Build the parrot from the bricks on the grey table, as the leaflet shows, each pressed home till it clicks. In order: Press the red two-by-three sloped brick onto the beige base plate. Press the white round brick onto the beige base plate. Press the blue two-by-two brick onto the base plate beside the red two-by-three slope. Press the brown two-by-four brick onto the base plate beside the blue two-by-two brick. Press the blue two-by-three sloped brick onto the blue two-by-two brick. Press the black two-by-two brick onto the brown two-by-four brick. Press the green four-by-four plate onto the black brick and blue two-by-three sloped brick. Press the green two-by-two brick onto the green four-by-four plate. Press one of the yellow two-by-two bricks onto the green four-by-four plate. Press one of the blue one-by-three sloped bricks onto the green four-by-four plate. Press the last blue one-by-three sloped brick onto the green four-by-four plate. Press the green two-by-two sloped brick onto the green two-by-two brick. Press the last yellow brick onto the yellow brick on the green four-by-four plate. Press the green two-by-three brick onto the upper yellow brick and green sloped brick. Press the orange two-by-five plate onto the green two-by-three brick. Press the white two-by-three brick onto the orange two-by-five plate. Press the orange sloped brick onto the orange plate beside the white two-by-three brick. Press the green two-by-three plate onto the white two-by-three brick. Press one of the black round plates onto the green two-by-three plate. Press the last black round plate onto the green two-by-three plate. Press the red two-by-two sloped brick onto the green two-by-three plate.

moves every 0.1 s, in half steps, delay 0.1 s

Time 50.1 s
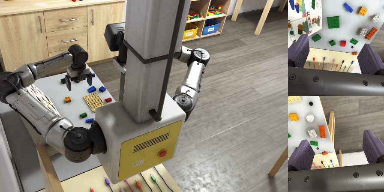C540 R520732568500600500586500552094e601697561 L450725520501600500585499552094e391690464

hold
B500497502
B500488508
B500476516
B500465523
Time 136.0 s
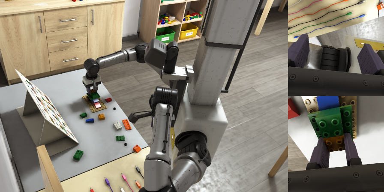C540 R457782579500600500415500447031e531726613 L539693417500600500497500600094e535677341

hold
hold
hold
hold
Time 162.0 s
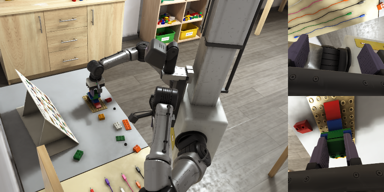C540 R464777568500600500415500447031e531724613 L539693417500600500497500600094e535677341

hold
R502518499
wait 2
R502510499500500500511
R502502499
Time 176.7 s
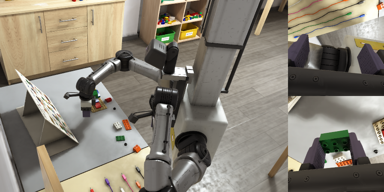C540 R459769527500600500481500598047e506726593 L539693417500600500497500600094e535677341

R502480632500472500500
R503482634500472500500e573482566
R504484632502472499500e569480557
R503488623502474499500e563486546
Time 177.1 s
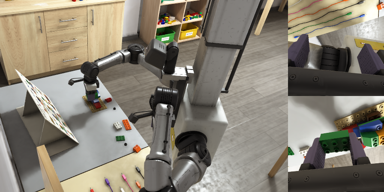C540 R459765555500600499461501592047e522723608 L539693417500600500497500600094e535677341

R502494609500476500500e553490535
R501500585501482502500
R501506564501486502500
R501512534
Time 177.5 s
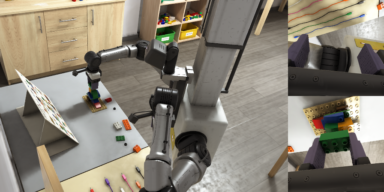C540 R460765574500600500448500586047e532721614 L539693417500600500497500600094e535677341

R500518511
R500520500
R499516498
R500512500
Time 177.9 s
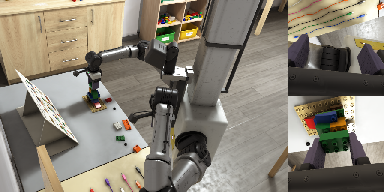C540 R460769576500600500448500585047e532722614 L539693417500600499497501600094e535677341

R500508500
hold
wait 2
R499502498
R499506498
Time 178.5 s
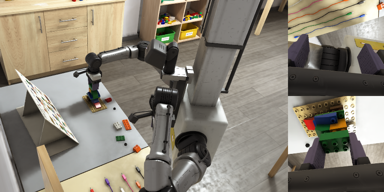C540 R460770576500600500448500585047e532723614 L539693417500600499497501600094e535677341

R499508498
R502508499
R500512500
R500518500
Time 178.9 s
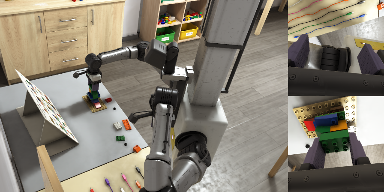C540 R460771575500600500448500585047e532723614 L539693417500600500497500600094e535677341

R502524499
R502528499
R503528501500498500500
R503528501
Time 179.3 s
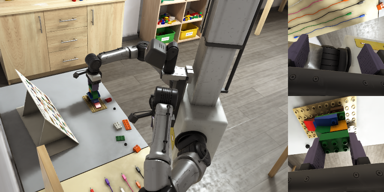C540 R460771575500600499448500585047e532723614 L539693417500600500497500600094e535677341

hold
hold
R503512501
R501498502
R501496502
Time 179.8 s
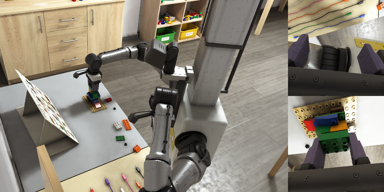C540 R460771575500600499447500585047e532724614 L539693417500600499497501600094e535678341

hold
R501500502
R500502500
R499506498
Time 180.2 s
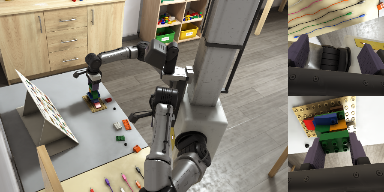C540 R460771576500600500447500585047e532723614 L539693417500600500497500600094e535677341

R499506498
R500510500
R500516500
R500520500
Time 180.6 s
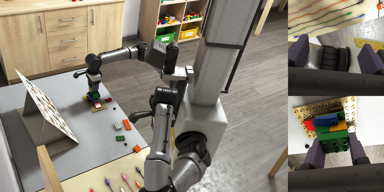C540 R460771576500600499447501585047e532724614 L539693417500600500497500600094e535677341

R500524500
R502520499
hold
R502520499
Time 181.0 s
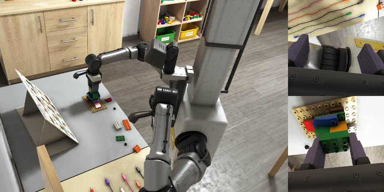C540 R460772576499600499447501585047e532724614 L539693417500600500497500600094e535677341

hold
R502518499502500499511
R502512499
R502504499
R502498499
hold
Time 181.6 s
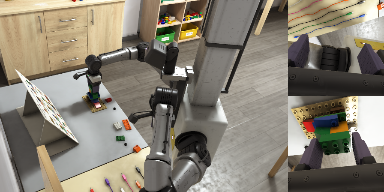C540 R460773575500600500447500585058e532724614 L539693416500600499497501600094e535677341

hold
hold
hold
R500482500
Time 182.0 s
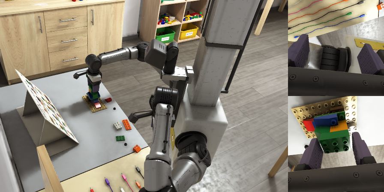C540 R460772575500600500447500585058e532724614 L539693417500600499497501600094e535677341

R499462496500498500482
R502454473500484500500
R510460442500468500500e479482489
R515480412500456500500
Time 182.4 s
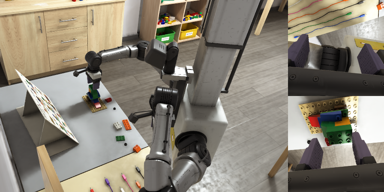C540 R461764570500600500438500578058e530721613 L539693417500600500497500600094e535677341

R518500392500448500500
R519516385499446498500
R519524385499446498500
R518530388500448500500
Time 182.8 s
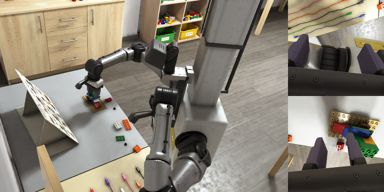C540 R465766547500600500413500549040e520723606 L539693417500600499497501600094e535677341

R518534388500446500500e442514450
R518536388500446500500
R517538390498446501500
R520544391498446501500
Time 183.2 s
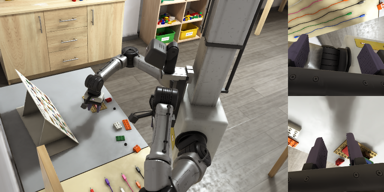C540 R468773523500600500401500511040e508727595 L539693417500600499497501600094e535677341

R519546396500448500500
R516546404500452500500
R513546418500458500500
R509542445500468500500
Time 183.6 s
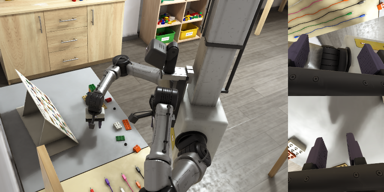C540 R472783502500600500403500475040e498734580 L539693417500600499497501600094e535677341

R507534467500478500500
R503518486498488501500
hold
hold
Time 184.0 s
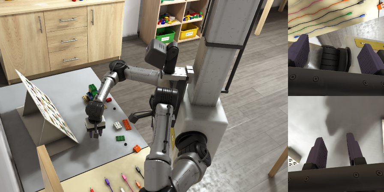C540 R473788498500600500406500465040e496736576 L539693417500600499497501600094e535677341

hold
hold
B497498500
B489493500
R503502503 B476487500
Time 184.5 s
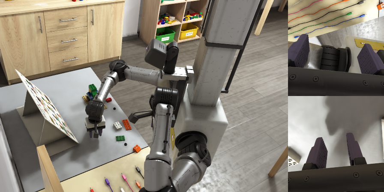C540 R473788498499600500406499465040e498736577 L540692417500600499497501600094e537677343

B464480500
B454473500
B448470500
B446469499
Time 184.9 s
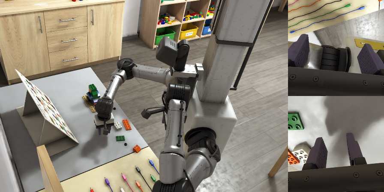C540 R489788508500600500406500465040e516736588 L556693427500600499497501600094e554677353

B448470499
B453473500
B461478500
B472484500
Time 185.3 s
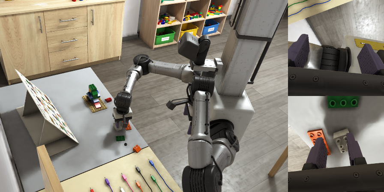C540 R511788521500600500406500465040e536736600 L577693440500600500497500600094e574677365

R492498497500500500500 B484491500
hold
hold
hold
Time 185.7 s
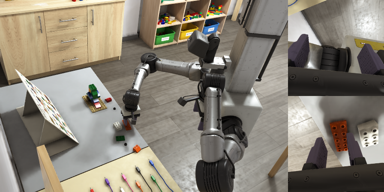C540 R517788525500600500406500465040e540736603 L583693443500600499497501600094e578677368

hold
hold
hold
R499500498
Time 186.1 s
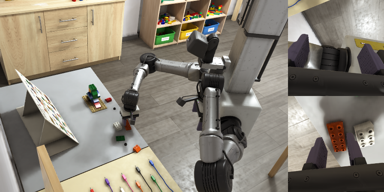C540 R516788525500600500406500465040e540736603 L583693443500600500497500600094e578677368

hold
hold
hold
R500514500
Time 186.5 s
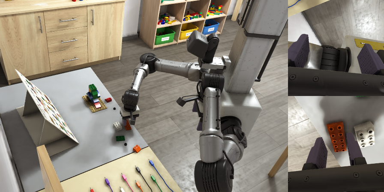C540 R516788524500600500406500465040e540736602 L583693443500600500497500600094e578677368

R497530499
R497536499
R499534498500500500461
R500524500
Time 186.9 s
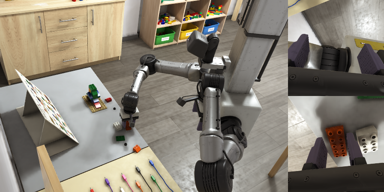C540 R516794524500600500406500465040e540740602 L583693443500600499497501600094e578677368

R500514500
hold
R500502500
hold
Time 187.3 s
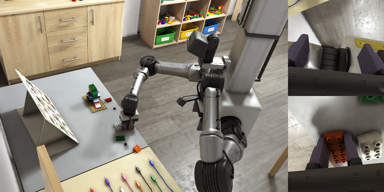C540 R516796524500600500406500465031e540741602 L583693443500600499497501600094e578677368

hold
R500474500
R497444503
R481426516500498500500
R460426535502494499500
